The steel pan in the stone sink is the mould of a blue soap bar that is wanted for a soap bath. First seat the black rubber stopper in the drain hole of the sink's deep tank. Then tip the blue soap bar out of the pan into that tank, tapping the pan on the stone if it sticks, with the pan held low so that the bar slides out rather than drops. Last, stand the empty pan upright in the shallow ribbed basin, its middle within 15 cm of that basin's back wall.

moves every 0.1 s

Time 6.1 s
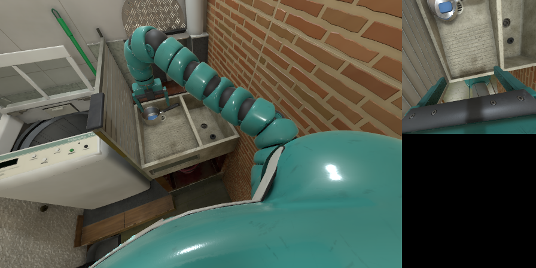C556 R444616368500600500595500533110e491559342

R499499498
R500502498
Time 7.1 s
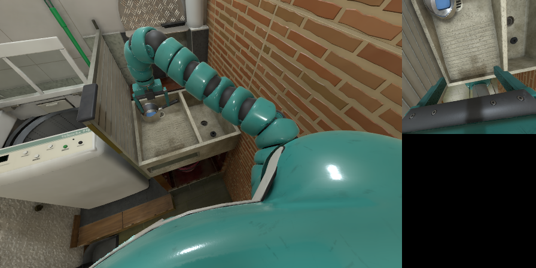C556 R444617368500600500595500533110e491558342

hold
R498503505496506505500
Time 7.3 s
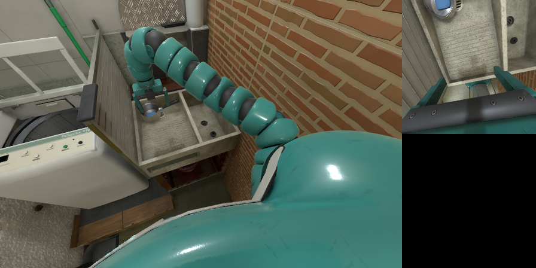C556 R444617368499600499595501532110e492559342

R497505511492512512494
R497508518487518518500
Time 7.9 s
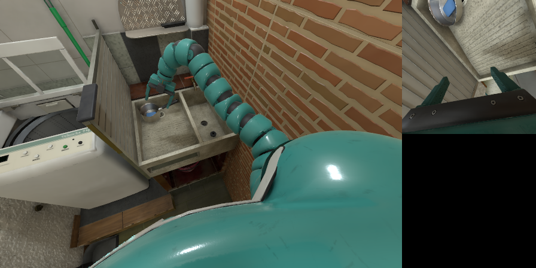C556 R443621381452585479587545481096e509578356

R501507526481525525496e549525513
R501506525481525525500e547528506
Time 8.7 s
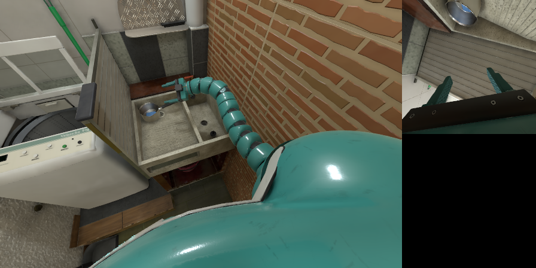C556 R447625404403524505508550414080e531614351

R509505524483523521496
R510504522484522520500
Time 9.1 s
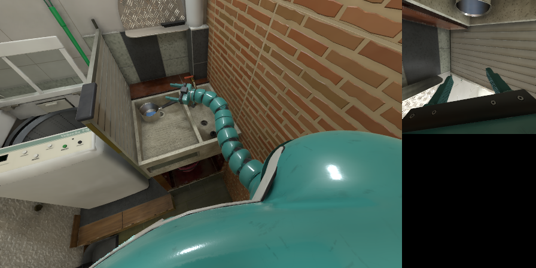C556 R452627413405501531470526408072e526630340

R512507519483522520500e462540469
R515509521481525522496
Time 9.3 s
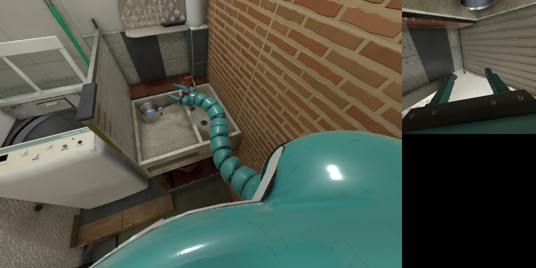C556 R455629417412493546453510412068e519638334

R518510520481526524500
R520510519481526524496
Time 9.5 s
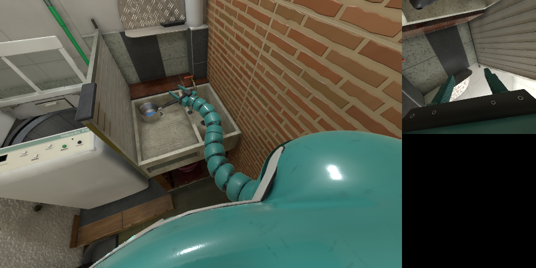C556 R459631422423486563438489422064e512643327

R523511517480526525500
R525511516481526525496
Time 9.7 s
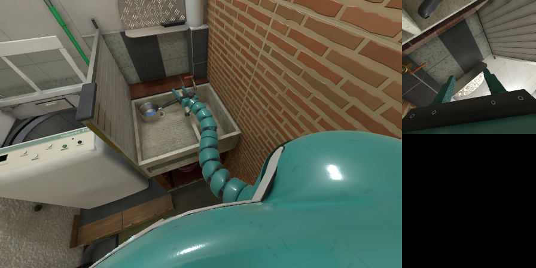C556 R464633425438483577430467437060e506644321

R528513513481526526500
R530515510482525526496
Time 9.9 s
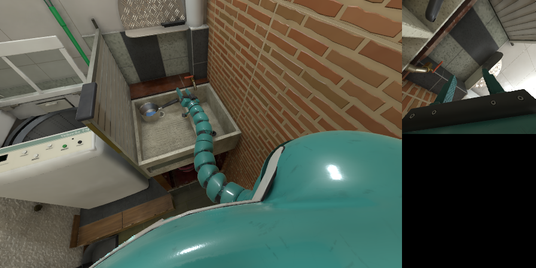C556 R470636428456483588429447455056e500644316

R532517507482524527500
R532519503482524528496
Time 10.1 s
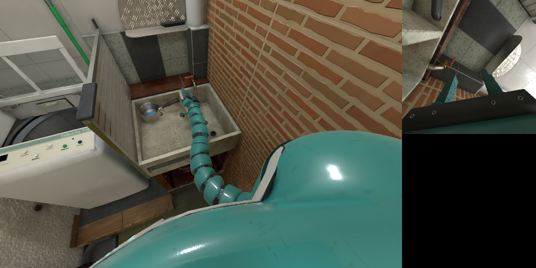C556 R477640430474488596435429473052e495644313

R533519499483523529500
R534521495483522529496
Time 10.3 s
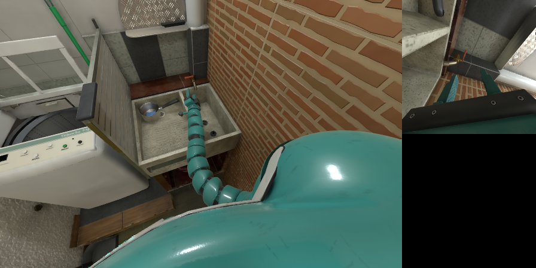C556 R484645430491495599449415491048e492644310

R536520492483522530500e488510490
R538518489484524532500e486493493
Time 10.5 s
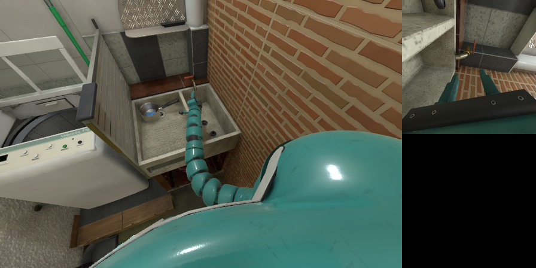C556 R491650428505507600468406508048e490647308

R537521485484525531500e488491495
R534524483485524530500e493498500
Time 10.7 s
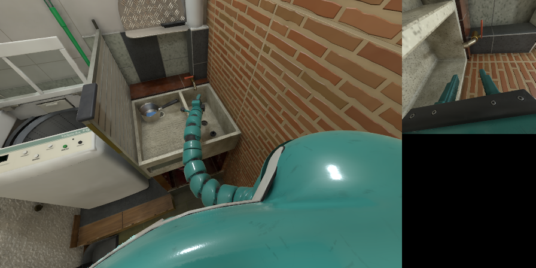C556 R499655425518520596492403522048e488645307

R529524483486523530500e496499505
R527526482487524530500e497495508
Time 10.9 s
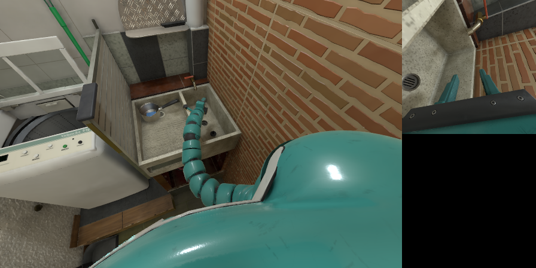C556 R505660422527533590517406530048e487645308

R526526480487525529500e499493510
R524528478487526529500e501493512
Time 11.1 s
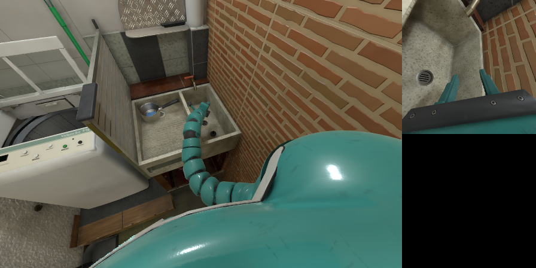C556 R511666418534547582541415532048e487644309

R520529476488526529500e503492513
R518529476488526529500e505489514
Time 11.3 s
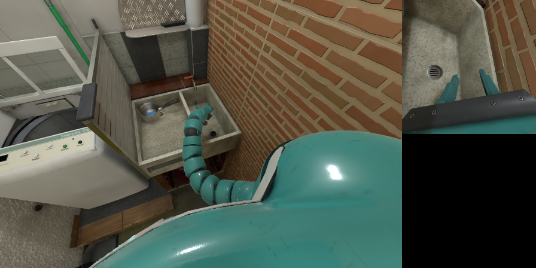C556 R515672413537560571564428528048e487642311

R516530475488526529500e509489516
R515530474488526528500e513493517
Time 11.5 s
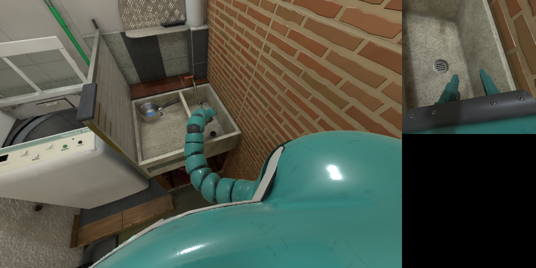C556 R518679408535573559581445520048e489640314

R512530473488527528500e515496516
R510530472489527528500e518495515
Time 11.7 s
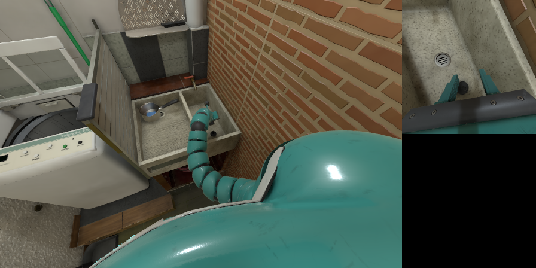C556 R521685403529583548593464506048e492640317

R506530471489527528500e519496512
R503529471489527527500e521503511
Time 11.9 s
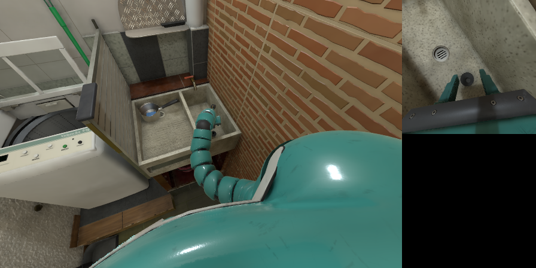C556 R522692397520591537598483490048e495639318

R500522476491523521500
R498516482493516515500
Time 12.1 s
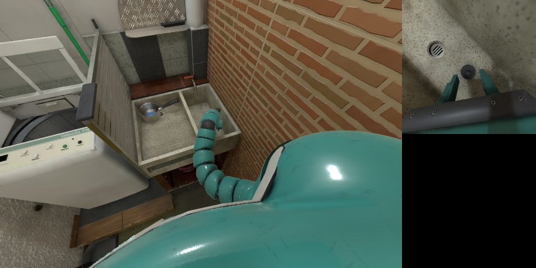C556 R522696392512595530597495475048e499640320

R498508489496509509500
R499502496
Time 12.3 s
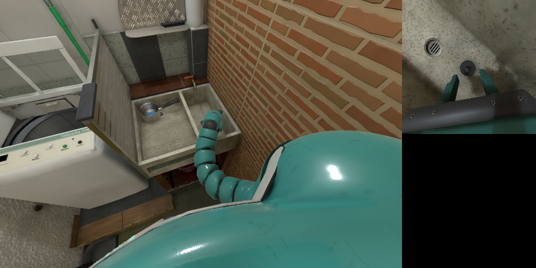C556 R522698391509596527596500470048e500640320

hold
hold
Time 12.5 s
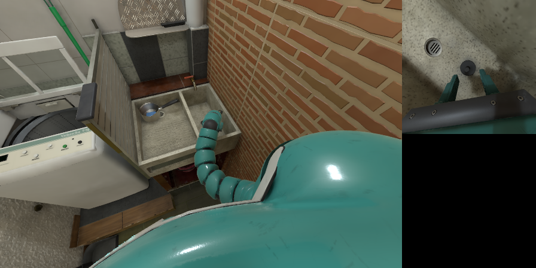C556 R522698391508596527596500470048e501640320

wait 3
R499498498
hold
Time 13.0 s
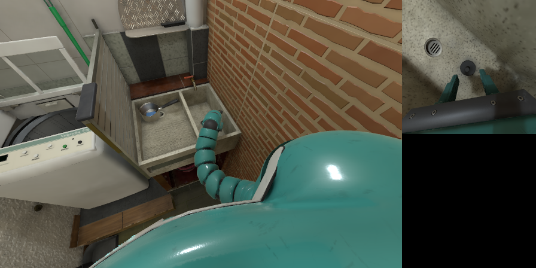C556 R522698390508596527596500470048e501640320

hold
hold
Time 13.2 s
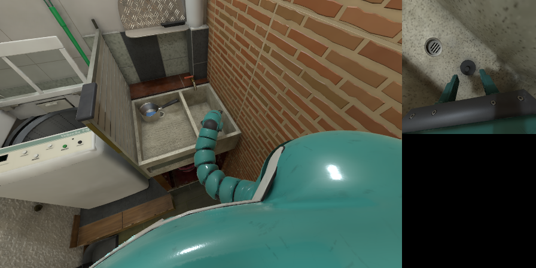C556 R521697390508596527596500470048e500640320

R500508501500500500495
R500516504499500500490
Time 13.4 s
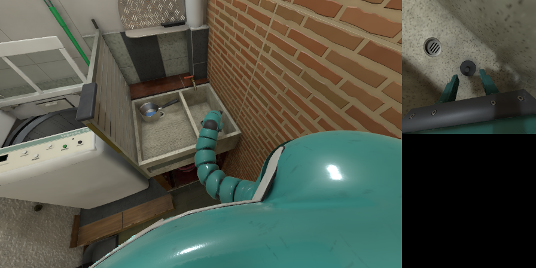C556 R522700391508596526596500470048e501640320

R500520506
R501519506500500500487
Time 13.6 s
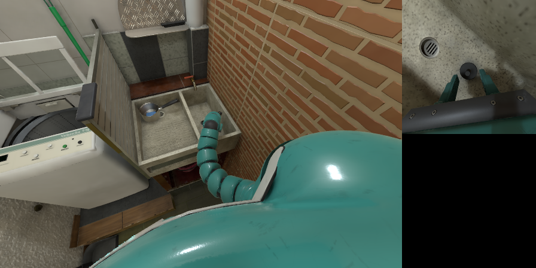C556 R522704393508596526596499470040e503642322

R500516504
R500512502
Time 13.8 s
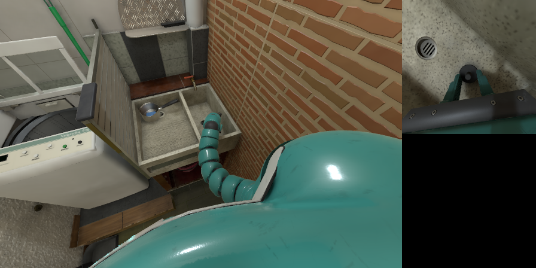C556 R522708394509596525596499471035e505644322

R500506501
hold
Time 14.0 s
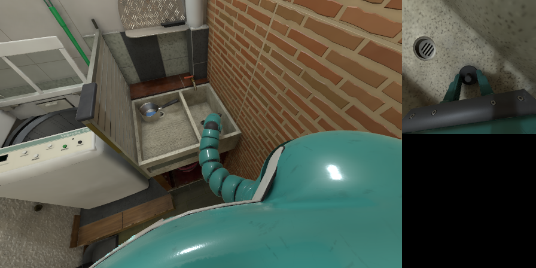C556 R522709394509596526596499470035e506645323

hold
R499499499501500500465
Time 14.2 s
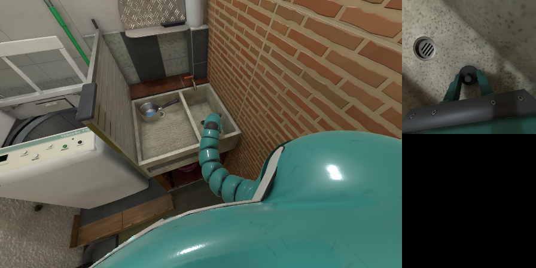C556 R522709394508596526596500470035e506645323

hold
R500499499500500500500
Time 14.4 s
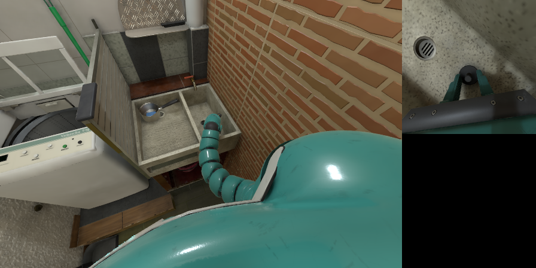C556 R522709394508596526596500470034e505646322

hold
hold
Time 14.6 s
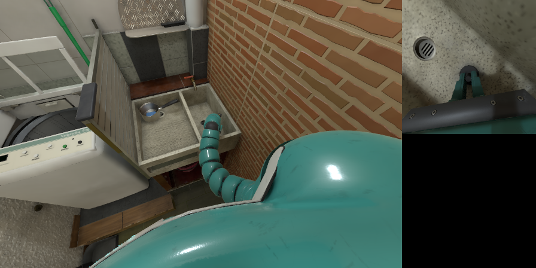C556 R522709394508596526596500470012e506645323

hold
R499497500
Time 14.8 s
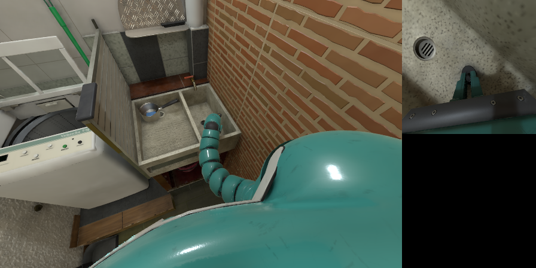C556 R522709394508596526596500470009e506645323

R498491501500499500500
R496484504500497500500
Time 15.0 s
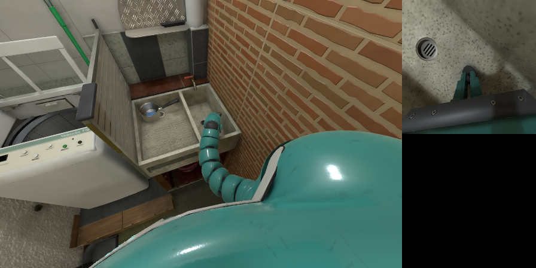C556 R521707394508596526596500471008e506645323

R490481514500492500500
R484482525500487500500
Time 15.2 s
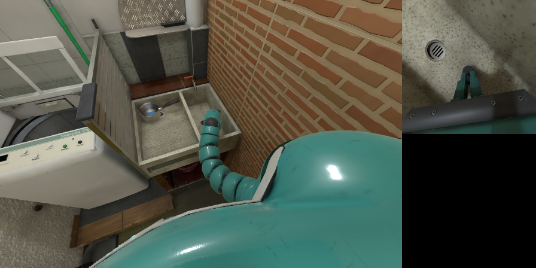C556 R519703399506596527598500478008e506642325

R481488531500484500500
R479494532500482501500
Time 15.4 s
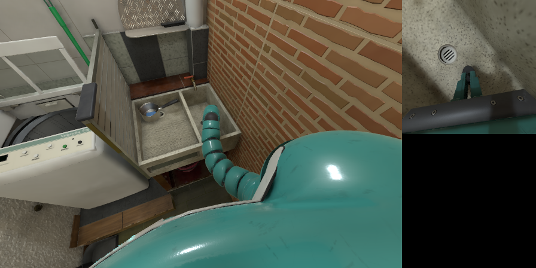C556 R515701406504596527599499490008e509639331

R478501530500482501500
R479504529501482501500
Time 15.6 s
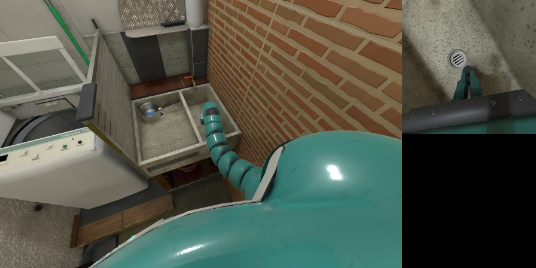C556 R511702412501596527600499502008e514637338

R482505526501483501500
R486506520501486501500e523484530
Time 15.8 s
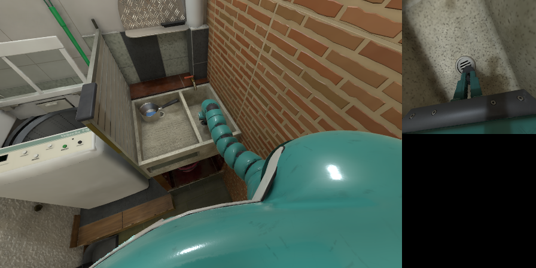C556 R507703418498596527599499514008e519633345

R490505513500490502500e516487523
R492503508500494502500e510489517
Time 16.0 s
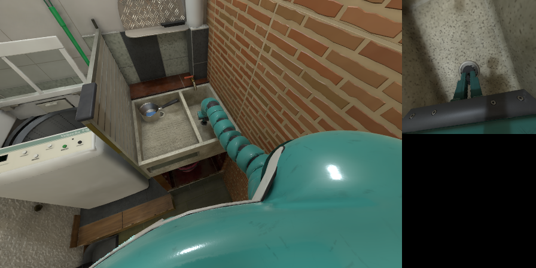C556 R506705421495596527598500520008e522630350

R497502503500497501500
hold
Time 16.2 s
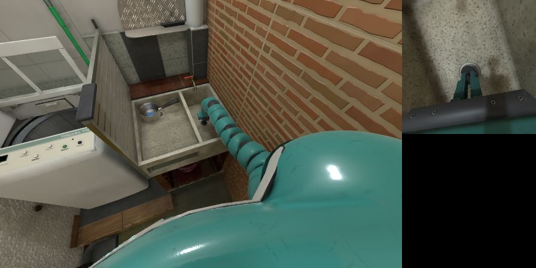C556 R505705421494596526598500522008e524629352

hold
R500499498
hold
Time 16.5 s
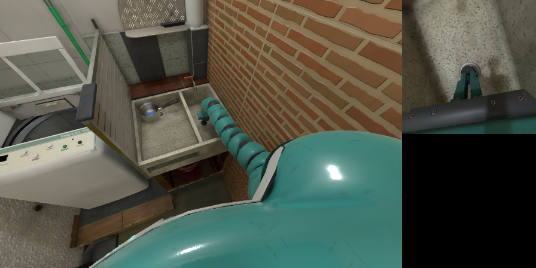C556 R505705421494596526598500522008e524629352

R500500499
R500502500
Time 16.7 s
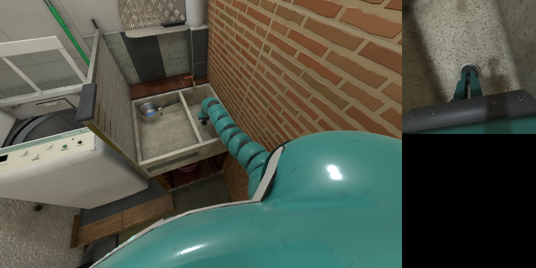C556 R505706421494596527598500522008e524629352

R500503501
R500504501
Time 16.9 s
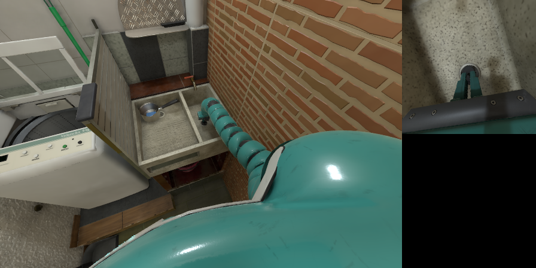C556 R505707422494596527598500522008e524628353

R500505499
R499505498
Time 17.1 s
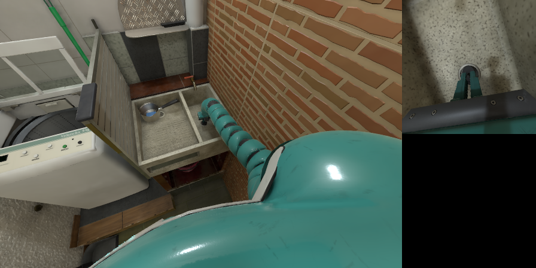C556 R505708422494596526598500522008e525628354

R499504498
R499504499
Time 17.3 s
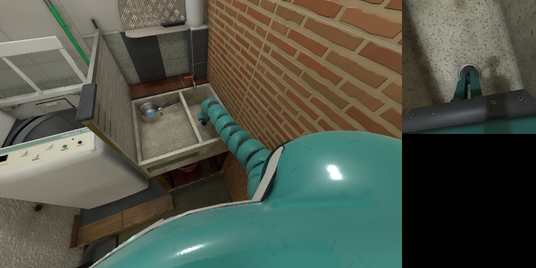C556 R505709422494596526598500522008e524629354

R500504499
R500505499
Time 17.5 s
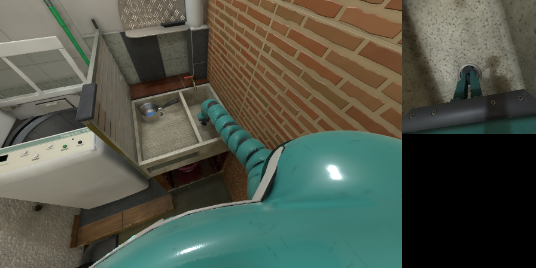C556 R505710422494596526598501522008e525629354

R500505499
R499505499
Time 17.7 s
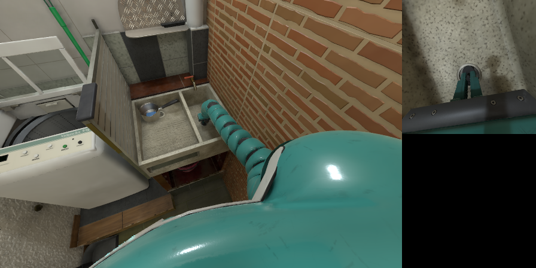C556 R505712422494596526598501522008e525629355

R499505500
hold
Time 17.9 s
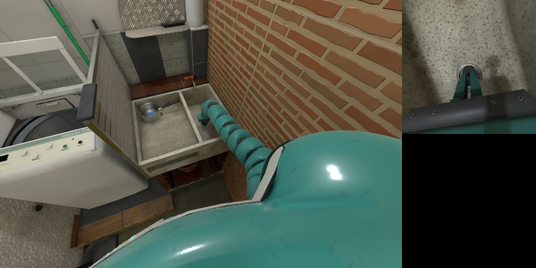C556 R505712422494596526598500522008e524630356

R500499499
hold
